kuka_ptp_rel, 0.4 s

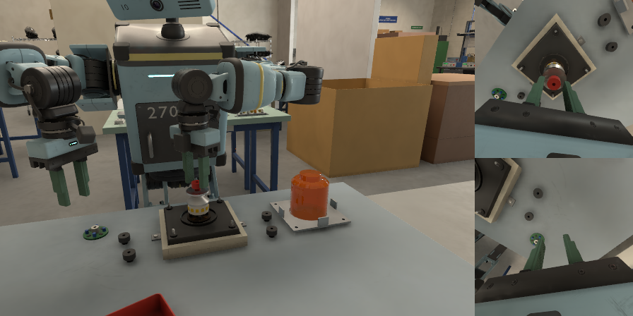R joints 130 46 -115 102 102 -78 0, 493 -252 145, 0 1 -100, 79 -62 -1, 37. L joints 108 12 -86 91 -92 93 -157, 463 -6 134, 0 0 -100, 83 55 0, 36. Torso joints 459. Base. Camera 1128 -97 404, -91 26 -31, 28 96 -1

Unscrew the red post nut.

L: PTP_REL {A1 -0.11, A2 -0.01, A3 -0.11, A4 -0.04, A5 -0.09, A6 -0.11, A7 -0.06}
L: GRIP(0.3)
